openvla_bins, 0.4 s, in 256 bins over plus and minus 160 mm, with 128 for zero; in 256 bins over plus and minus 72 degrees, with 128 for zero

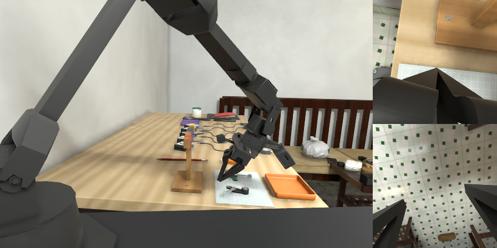R 719 -81 667, -6 97 23, -100 -6 -2, 66. L 87 129 599, -46 85 27, 22 -19 96, 0. Camera 278, 2 -98 -18

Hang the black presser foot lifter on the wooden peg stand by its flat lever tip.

128 128 128 128 128 128 255 126 150 131 127 126 129 0
